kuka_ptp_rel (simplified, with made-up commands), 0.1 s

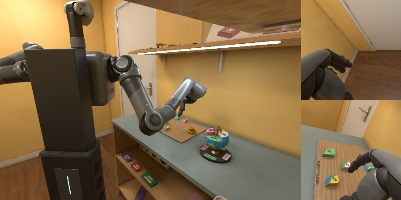R joints -31 22 55 123 84 -94 -32, 260 -501 165, 3 29 -96, 97 21 9, 84, tips 17 21 123, 28 90 125, 6 153 101, -17 96 121. L joints -30 75 55 131 84 -82 23, 416 444 397, 0 -1 -100, -100 -1 0, 96, tips 17 13 122, 29 -106 123, 6 -107 125, -18 -107 121. Torso joints 740. Base. Camera -666 -384 495, 97 7 -25, 6 -100 -1

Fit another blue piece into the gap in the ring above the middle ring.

R: PTP_REL {A1 1.79, A2 0.28, A3 -4.59, A4 -0.23, A5 -2.48, A6 1.45, A7 0.20}
R: GRIP(84.2)
